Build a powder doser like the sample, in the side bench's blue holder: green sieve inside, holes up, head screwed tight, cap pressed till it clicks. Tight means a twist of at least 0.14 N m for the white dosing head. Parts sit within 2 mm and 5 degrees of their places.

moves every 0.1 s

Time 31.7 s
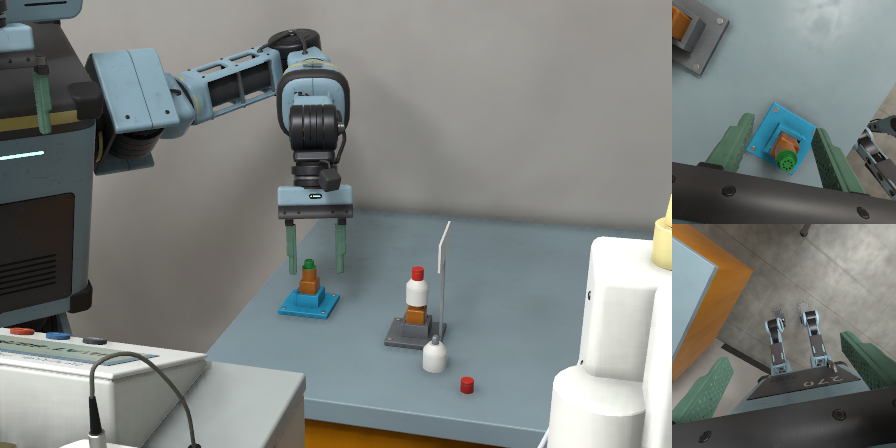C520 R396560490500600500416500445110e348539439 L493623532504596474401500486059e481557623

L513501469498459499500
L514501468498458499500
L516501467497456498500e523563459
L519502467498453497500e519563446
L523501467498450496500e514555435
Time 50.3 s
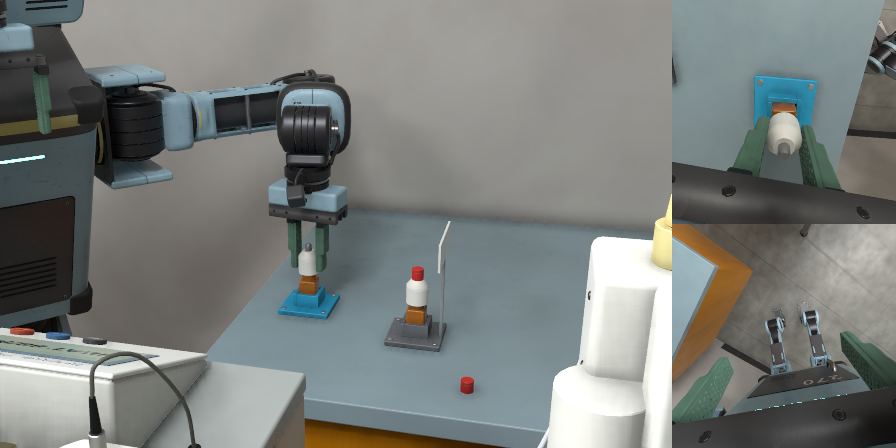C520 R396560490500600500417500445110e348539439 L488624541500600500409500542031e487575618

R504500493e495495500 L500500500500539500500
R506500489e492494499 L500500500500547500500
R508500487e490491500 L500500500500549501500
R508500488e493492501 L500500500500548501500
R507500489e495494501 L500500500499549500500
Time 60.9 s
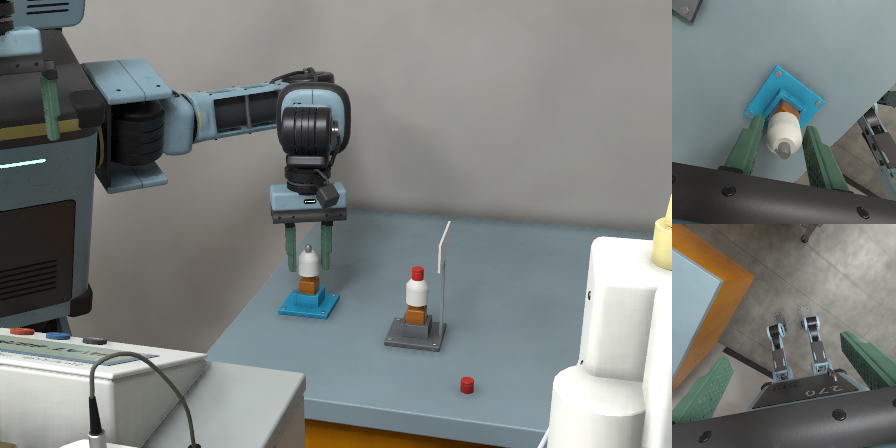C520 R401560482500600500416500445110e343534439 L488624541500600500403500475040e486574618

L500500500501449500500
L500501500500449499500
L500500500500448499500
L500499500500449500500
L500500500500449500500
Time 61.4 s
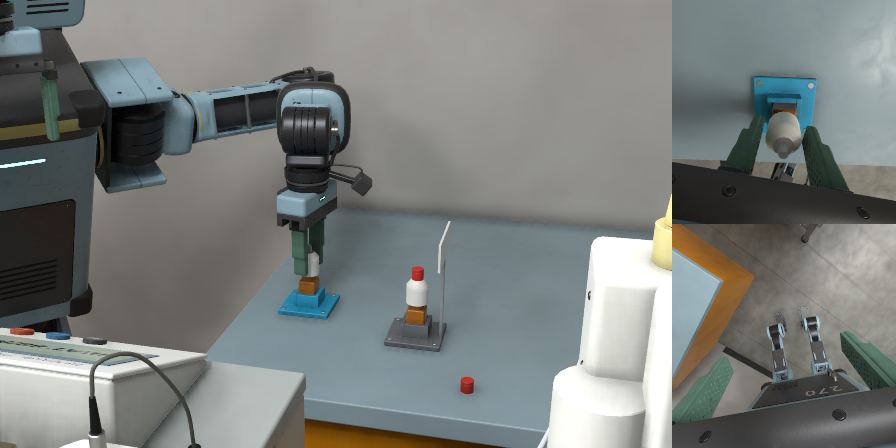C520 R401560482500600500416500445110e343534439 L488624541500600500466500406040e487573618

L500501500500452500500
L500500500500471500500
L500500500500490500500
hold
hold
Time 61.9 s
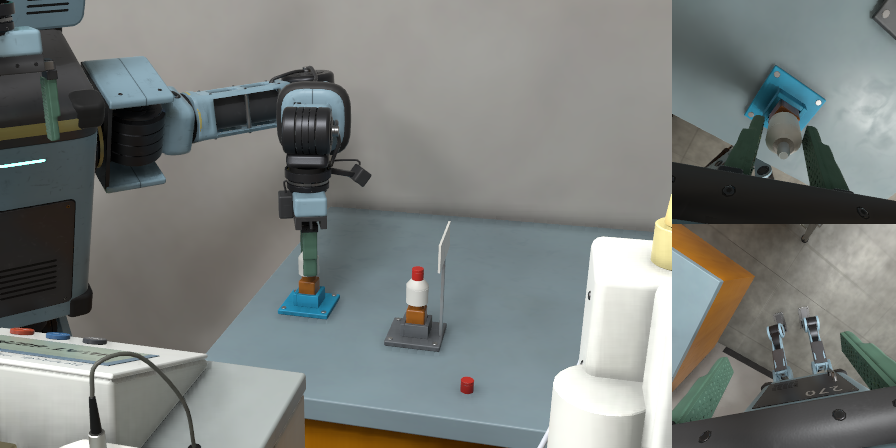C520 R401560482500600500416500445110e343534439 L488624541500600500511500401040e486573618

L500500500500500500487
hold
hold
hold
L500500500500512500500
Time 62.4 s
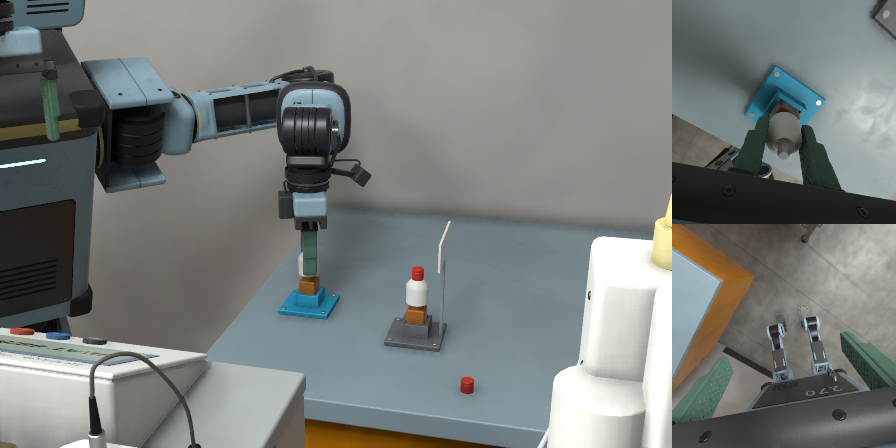C520 R401560482500600500416500445110e343534439 L488624541500600500509500400031e486573618

L500500500500533500495
L500500500500547500500
L500500500500551500500
L500500500500552500500
L500500500500552501500
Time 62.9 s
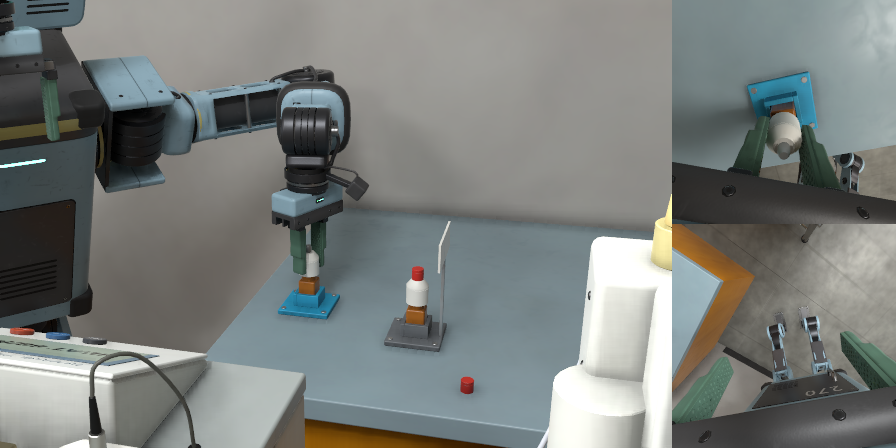C520 R401560482500600500416500445110e343534439 L488625541500600500428500430031e486573618

L500500500500552501500
L500500500500552500500
L500500500499552500500
L500500500499552501500
L500500500500553501500
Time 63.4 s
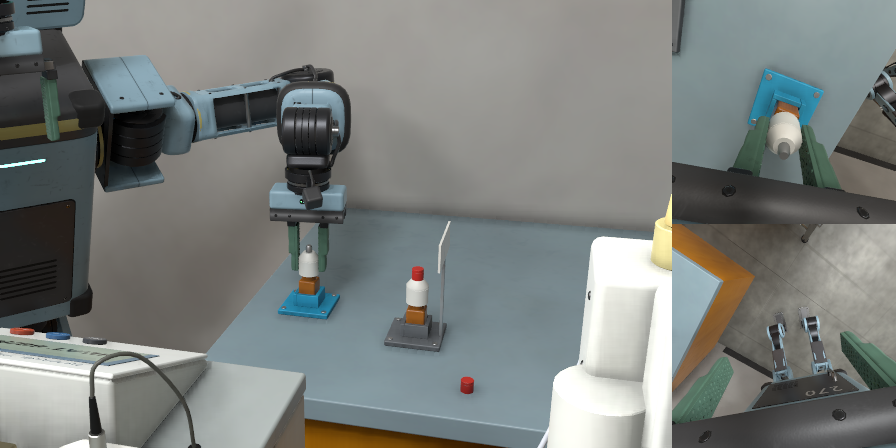C520 R401560482500600500416500445110e343534439 L489625541500600500402500522031e486572618

L499500499500552500500
L499500500500552500500
L499500500500552501500
L500500500500552501500e501503500
L500500500500552501500
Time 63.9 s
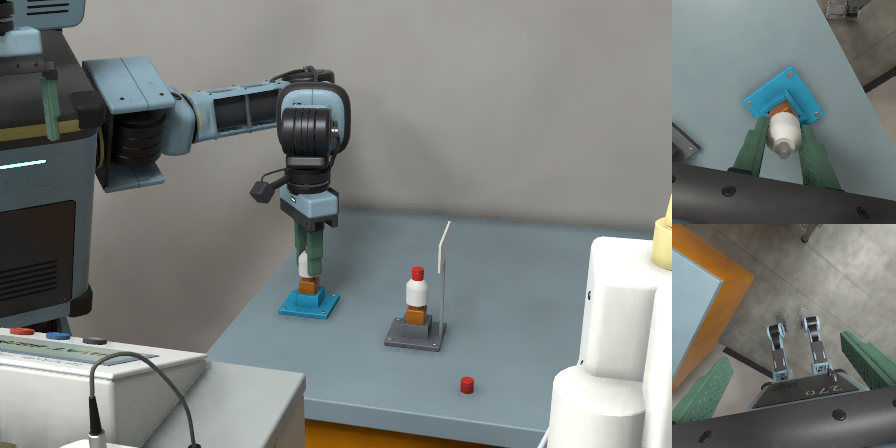C520 R401560482500600500416500445110e343534439 L489625541500600500464500593031e487573618

L500500500500540501500
L500500500500519500500
L500500500500505500500
hold
hold
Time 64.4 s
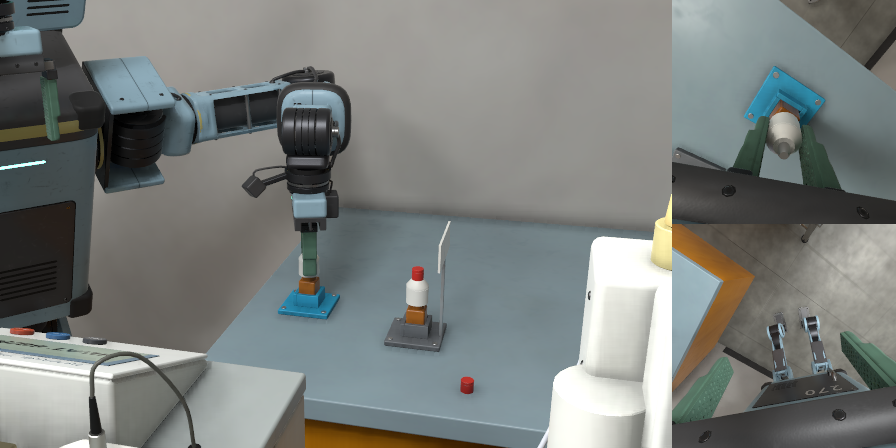C520 R401560482500600500416500445110e343534440 L489625541500600500490500600031e487573618

L500500500500507500500
L500500500499514500500
L500500500499516500500
L500500500500516500500
L500500500500516500500
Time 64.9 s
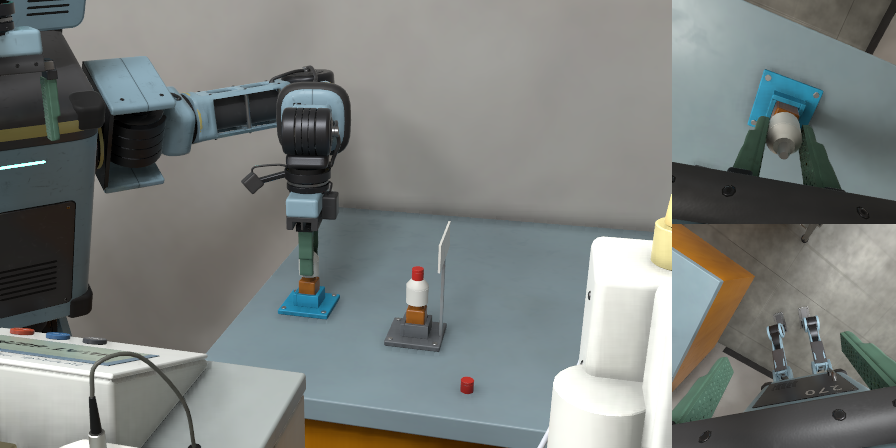C520 R401560482500600500416500445110e343534440 L489625541500600500516500599031e486573618

L500500500500516500500
L500500500500516500500
L500500500500517500500
L500500500500517500500
L500500500500516500500
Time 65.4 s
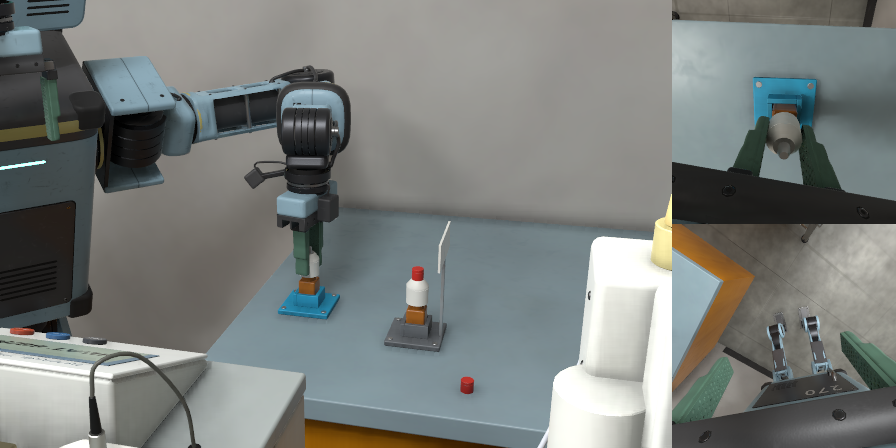C520 R401560482500600500416500445110e343534440 L489625541500600500546500589031e486573618

L500500500500516500500
L500500500500516500500
L500500500500516500500
L500500500500516500500
L500500500500512500500
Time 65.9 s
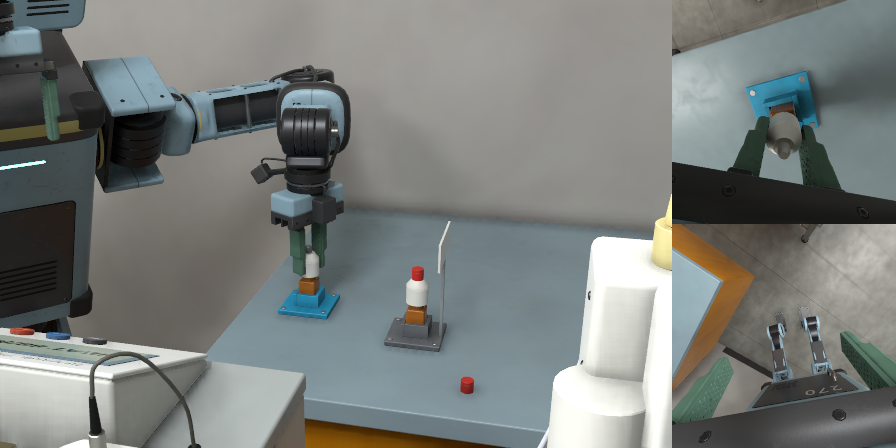C520 R401560482500600500416500445110e343534440 L488625541500600500570500572031e486572618

L500500500500508500500
L500500500500506500500
L500500500500500500500
hold
hold
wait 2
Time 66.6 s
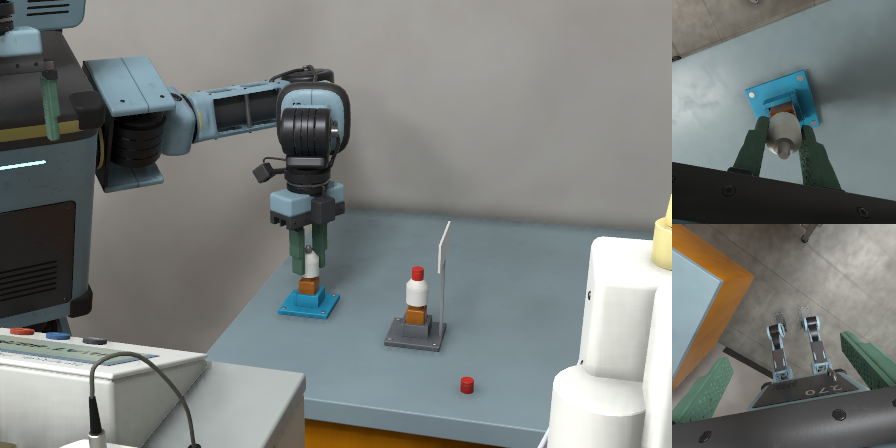C520 R401560482500600500416500445110e343534440 L488625541500600500572500569031e486572618

L500500500500500500523
hold
hold
hold
hold
hold
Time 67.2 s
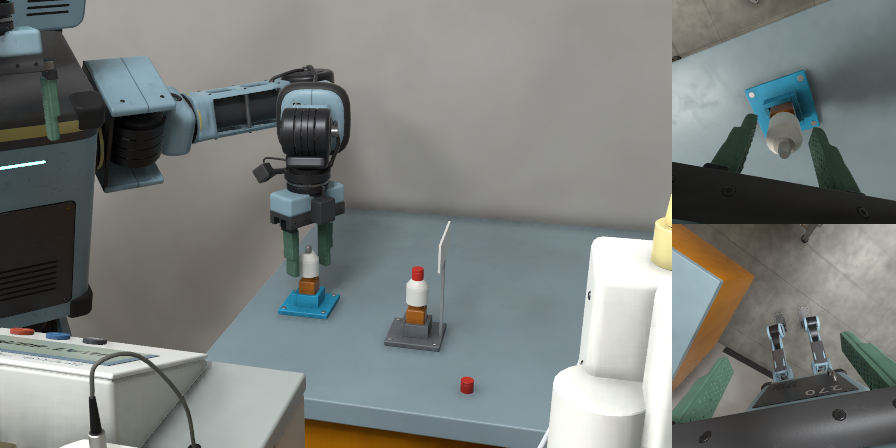C520 R401560482500600500416500445110e343534440 L488625541500600500572500569054e486572618

L500488500500500500491
L500474499500499500500
L501462497499495499500
L503456493499491498500
L509461480498488498500
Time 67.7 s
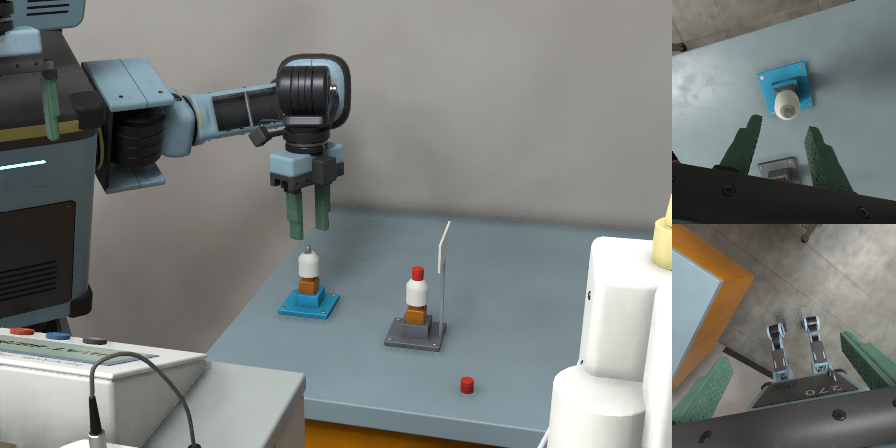C520 R401560482500600500416500445110e343534440 L489607539502600498566500576045e488573615

L514473467498487498500
L518489457499487497500
L519501453499487497500e517516449
L519507452498486497500e511506454
L521508453498486496500e508499459
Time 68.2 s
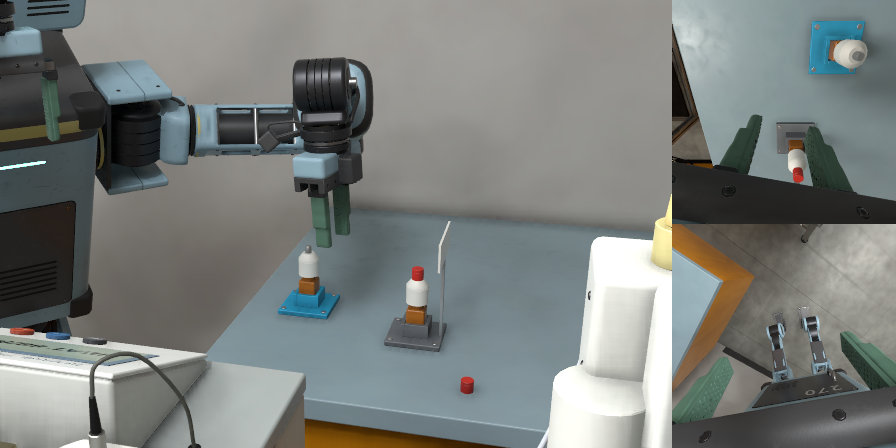C520 R401560482500600500417500445110e343535440 L500604515507600496544500590045e498581590

L525509454499487496500e506494462
L528511457499487496500e503496463
L534508461498487496500e501497466
L538509465498487496500
L541511468499487496500
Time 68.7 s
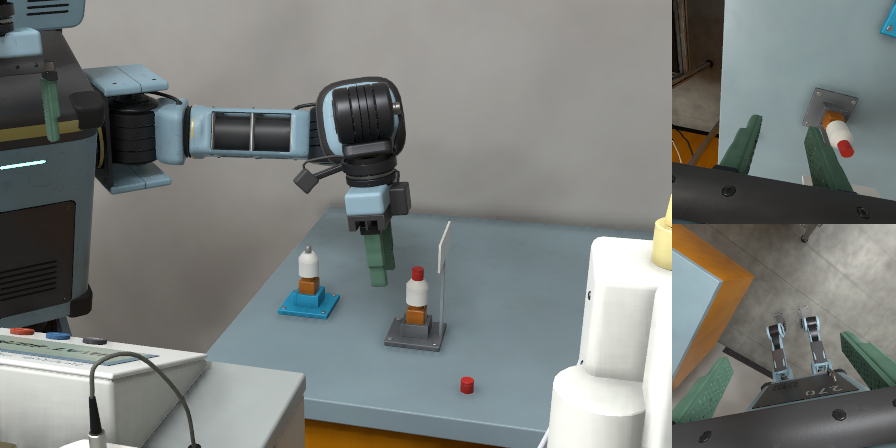C520 R401560482500600500416500445110e343535439 L517608494514599497521500598045e500579569

L542509470499486496500
L542512472500486496500
L542515473500487495500
L537525477499487495500
L529535483499487495500
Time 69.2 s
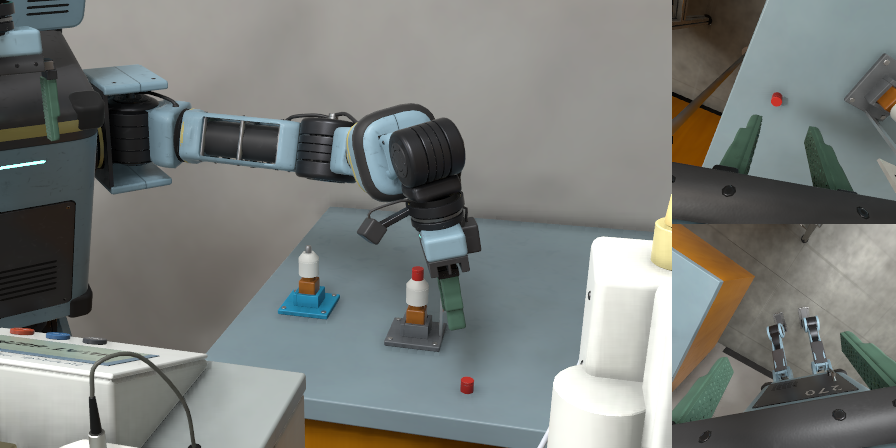C520 R401560482500600500416500445110e343534440 L538618480520598501495500600045e496580549

L518540491500489495500
L509537497500491496500
L504528500500493497500
L502519500500495498500
L501510500e500501500
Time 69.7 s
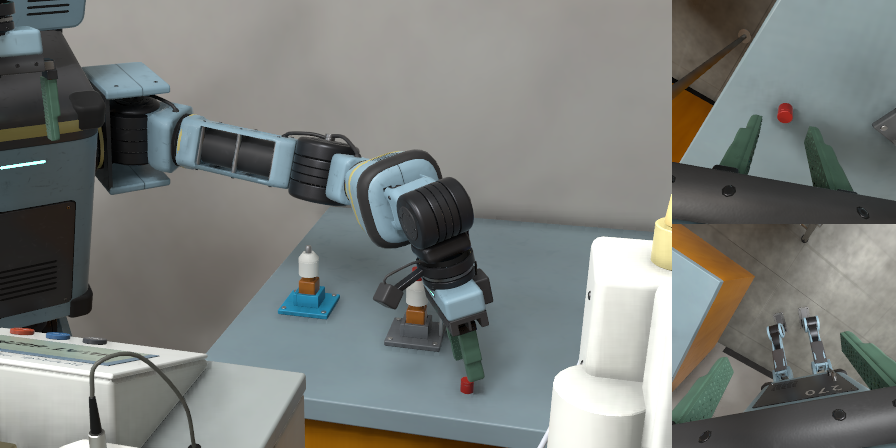C520 R401560482500600500416500445110e343534440 L542633478524597505481500598045e494586544

hold
hold
hold
L500511500
L500520500500500500489
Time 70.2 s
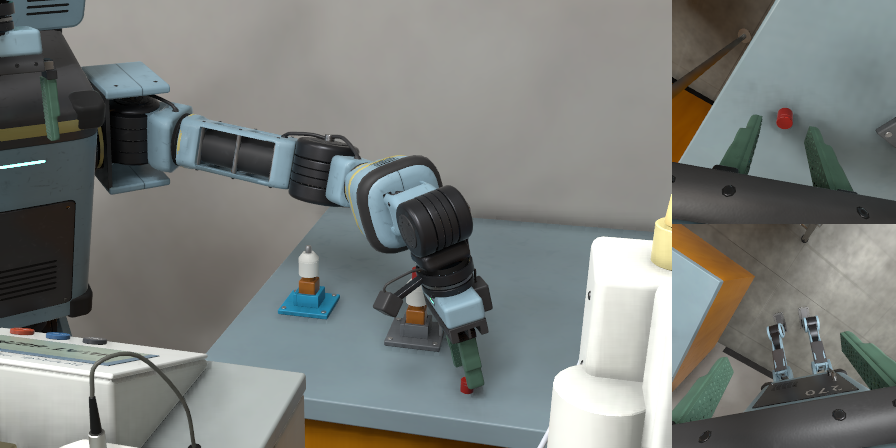C520 R401560482500600500416500445110e343534440 L542636478524597505481500598045e494587545

L500517500
L500507500
L500502500
hold
hold
L500500500500500500476
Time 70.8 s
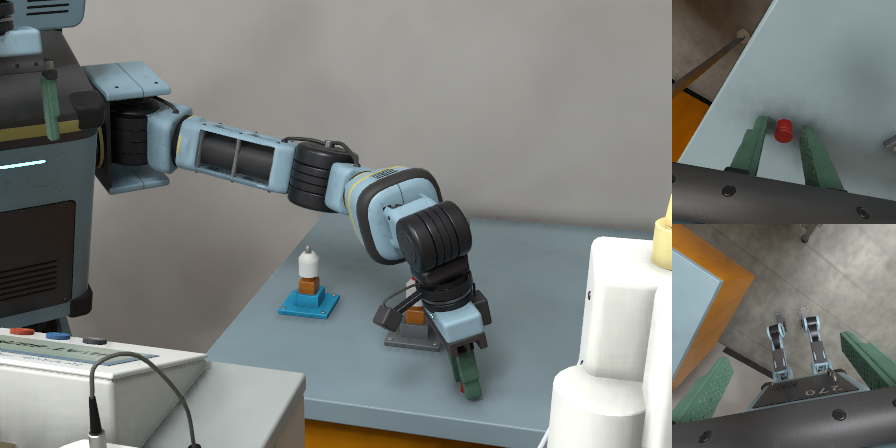C520 R401560482500600500416500445110e343534439 L542639478524597505481500598034e494589545

hold
hold
hold
hold
hold
L499487500
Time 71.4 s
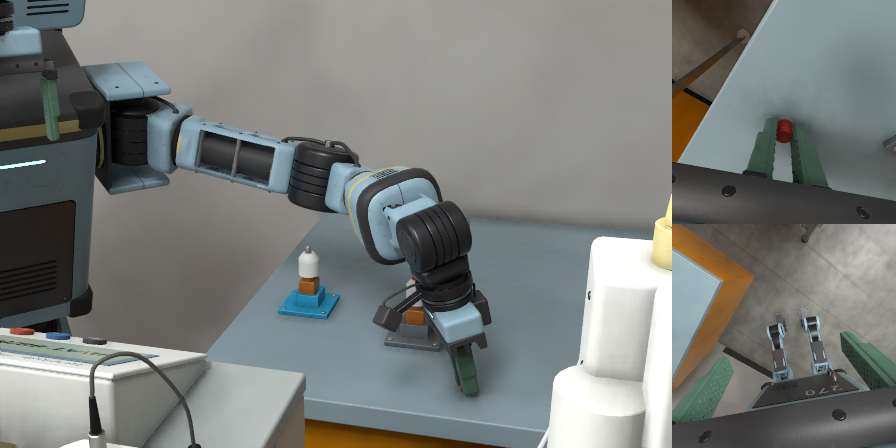C520 R401560482500600500416500445110e343534439 L542639478524597505481500598016e494589545

L495475502
L480470507500498500500
L464473513501496500500
L455479516501496500500
L451487518500496501500e507497524
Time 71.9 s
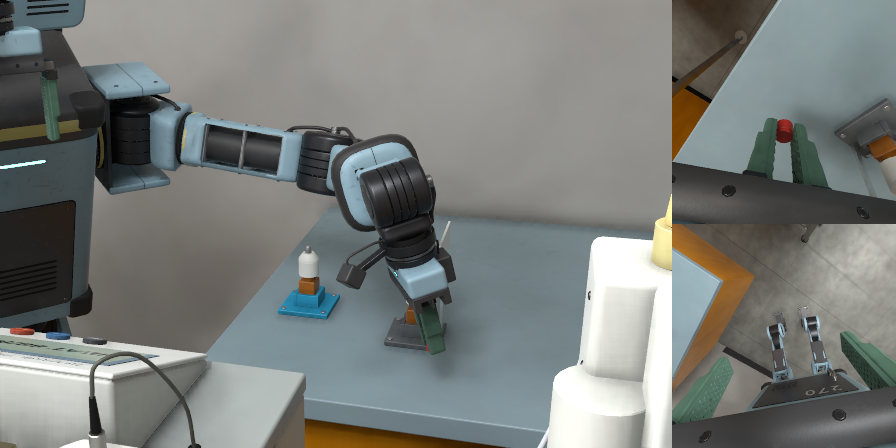C520 R401560482500600500416500445110e343534439 L528626483525597506477500597016e497586554

L449491518500496501500e505499522
L449491519501496501500e504495519
L452490523501495501500e504486519
L455490528501495501500e504480523
L463490537500496501500e503482530
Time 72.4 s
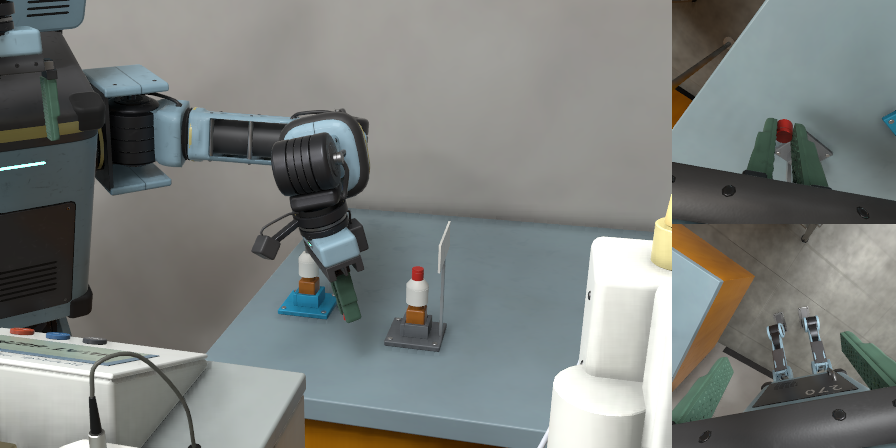C520 R401560482500600500417500445110e343535440 L502620494525597507470501595016e499580566

L472491545501496502500e502489537
L482491551501495502500e499494541
L489491553501495501500
L491491554501496501500
L492491553501496501500
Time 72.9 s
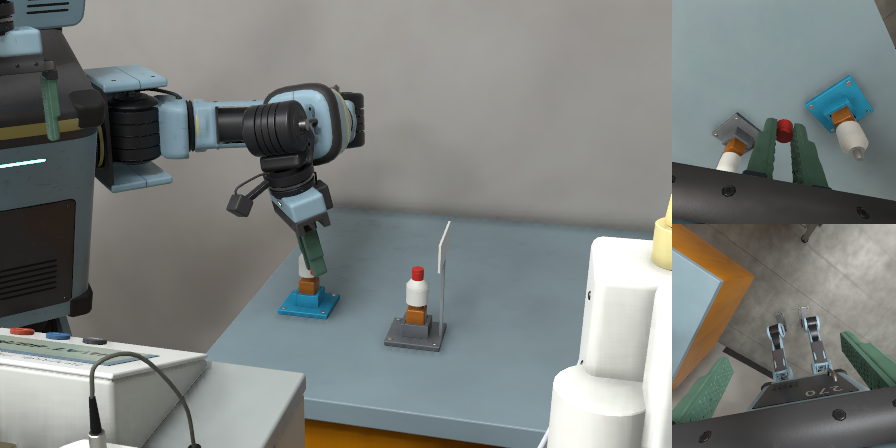C520 R401560482500600500416500445110e343534439 L492615521523597509463500593016e498576589

L493492547500496500500
L494494539500497500500
L496495529501498501500
L498496519501498501500
L499498509
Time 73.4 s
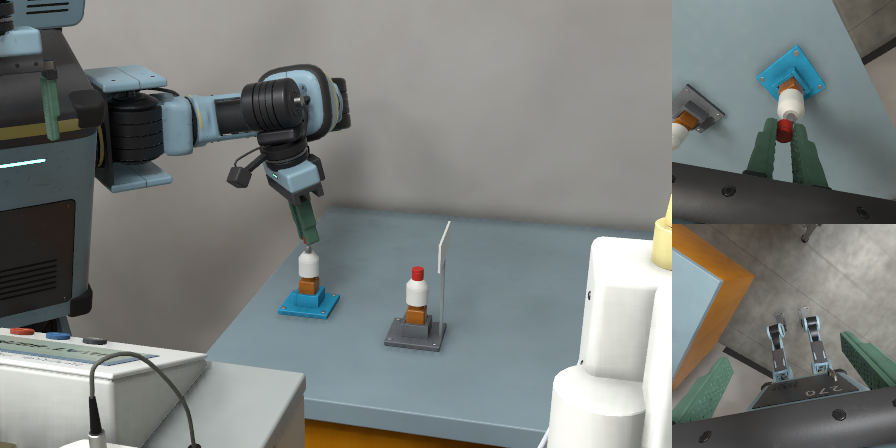C520 R401560482500600500416500445110e343534439 L489612540523597511458500591016e492575608

hold
hold
L500501500
L500503500
L500505501
L500505501
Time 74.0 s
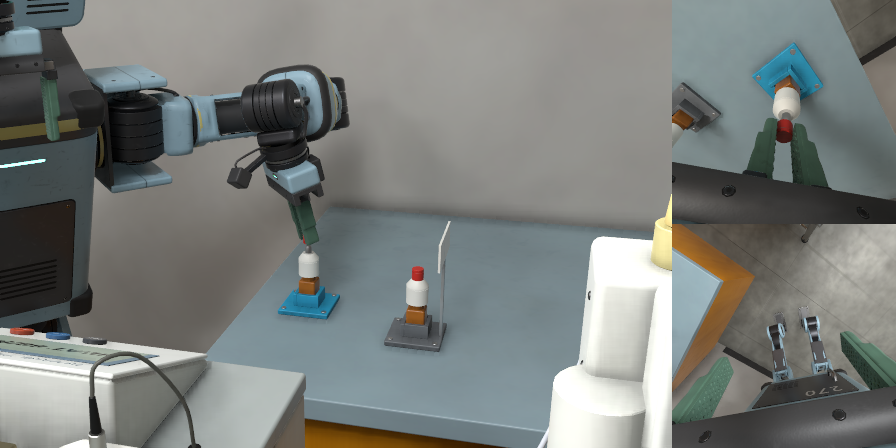C520 R401560482500600500416500445110e343534439 L489613541522597511457500590016e492575609

L500505500
L500506500
L500506500
L499506500
L499506500
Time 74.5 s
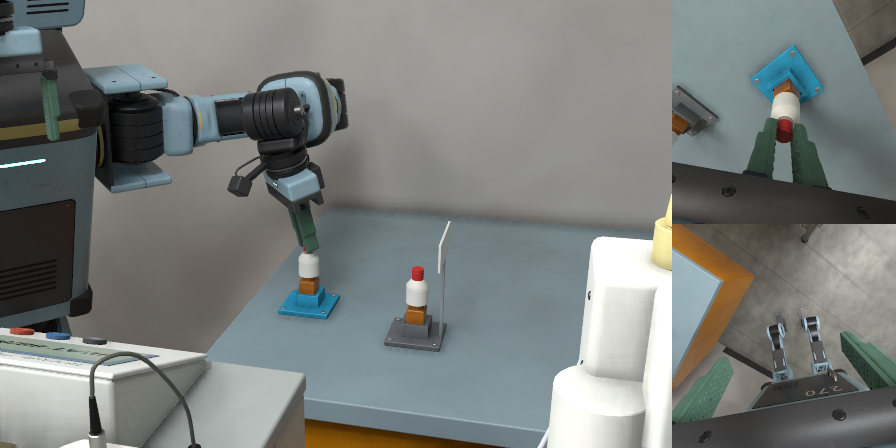C520 R401560482500600500416500445110e343534439 L489616541522597511457500590016e491575610

L500505500
L500506500
L500507500
hold
hold
L500501500
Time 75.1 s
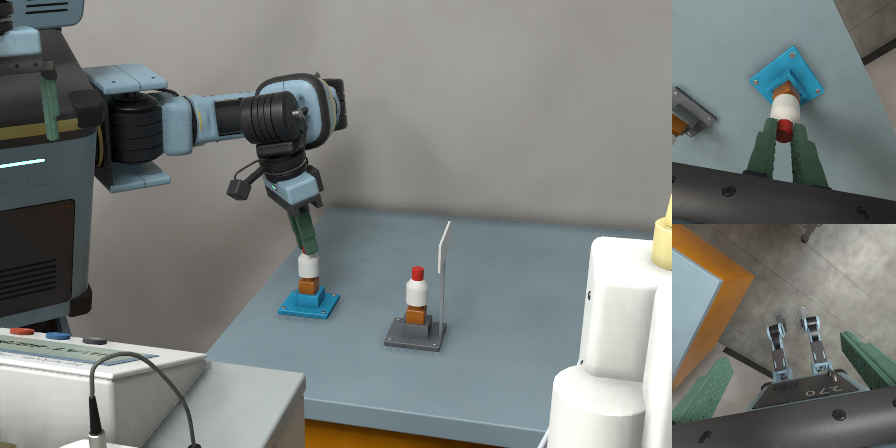C520 R401560482500600500416500445110e343534439 L488617541523597511457500590016e491575610

L500497500500500500523
L500496500
hold
hold
hold
hold
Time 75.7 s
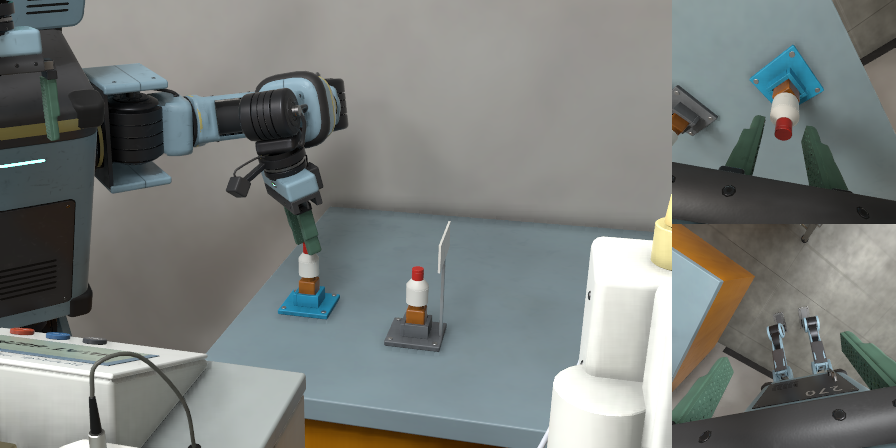C520 R401560482500600500416500445110e343534439 L488615541523597511457500590039e491575610

L500489500499500502531
L499476499499500504500
L498464499497500507500
L498459498495500511500
L498468499496500509500
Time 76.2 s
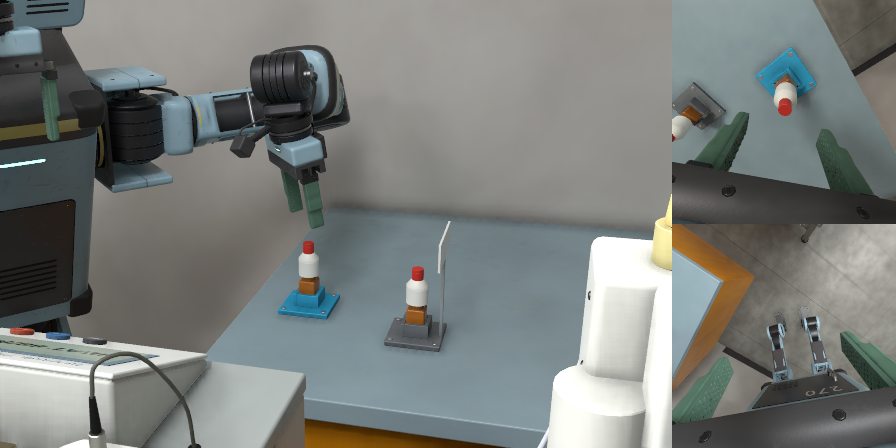C520 R401560482500600500416500445110e343534439 L488601541513599506457500590070e491573609

L499480499497500506500
L499486499498500504500
Re500500501 L499488500499500504500e500495500
L499488500499500504500e499493500
Re499499501 L499485499498499504500e499491501
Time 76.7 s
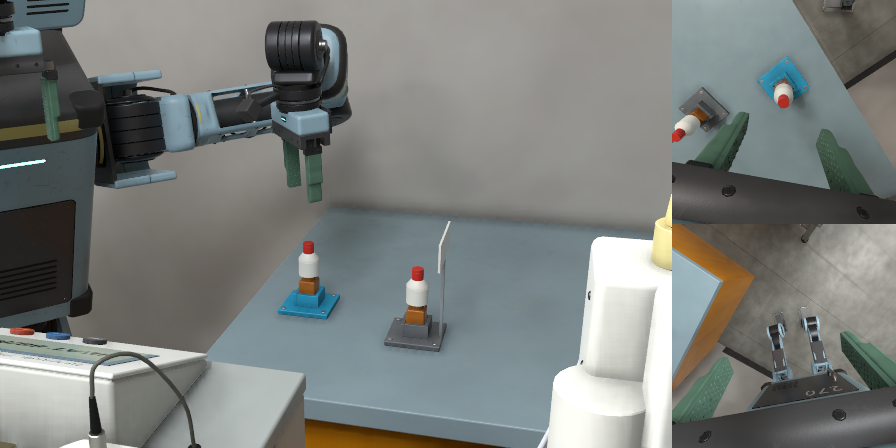C520 R401560482500600500416500445110e343534440 L487592541504600502457500590070e492571609

L499486499498499504500e498492501
L500488500498500503500e498494501
L500494500
hold
hold
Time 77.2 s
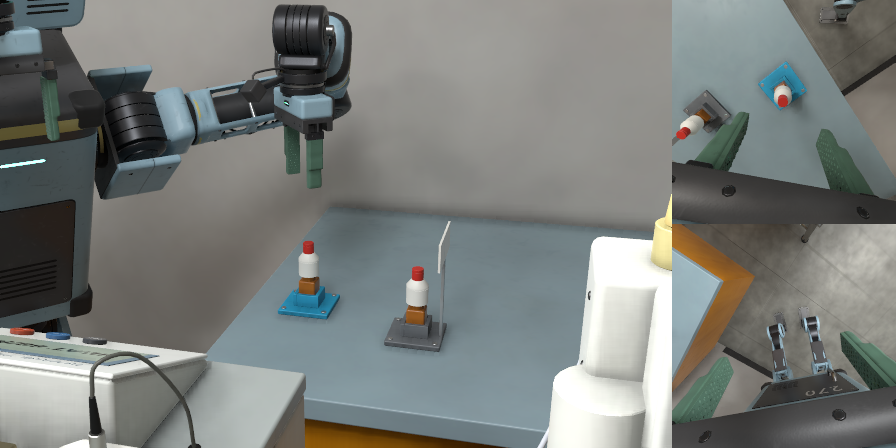C520 R401560482500600500417500445110e342534440 L487588540500600500457500590070e491569609

hold
hold
hold
hold
hold
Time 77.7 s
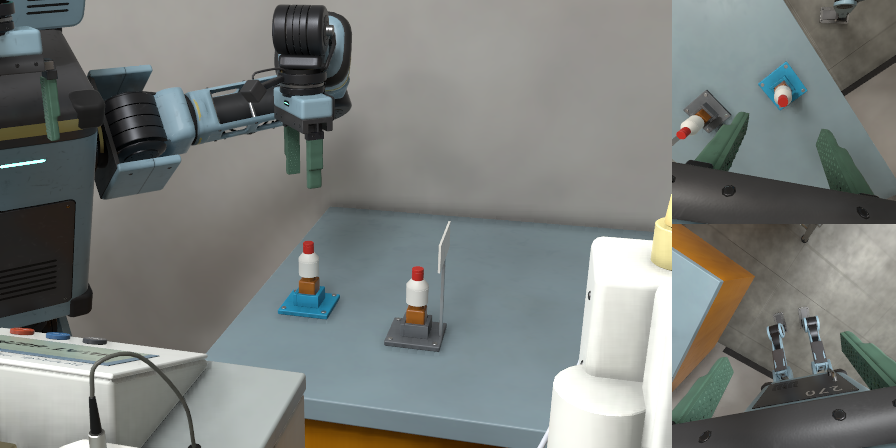C520 R401560482500600500416500445110e342534440 L487588540500600500457500590070e491569609

hold
hold
hold
hold
hold
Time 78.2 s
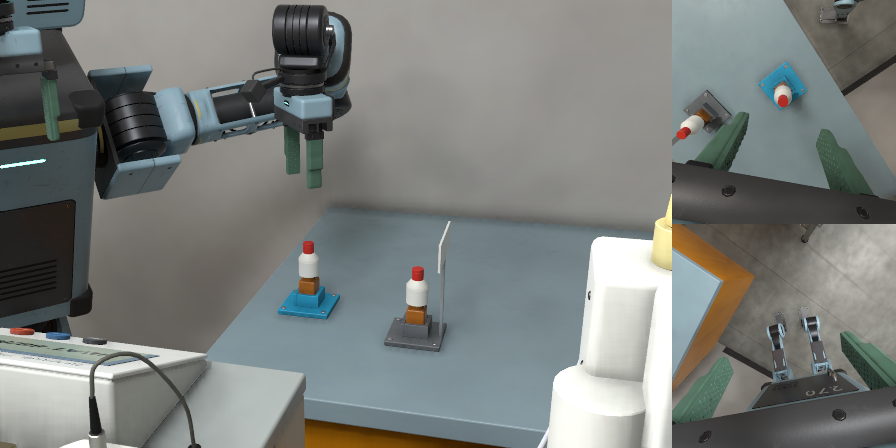C520 R401560482500600500416500445110e342534440 L487588540500600500457500590070e491569609

done
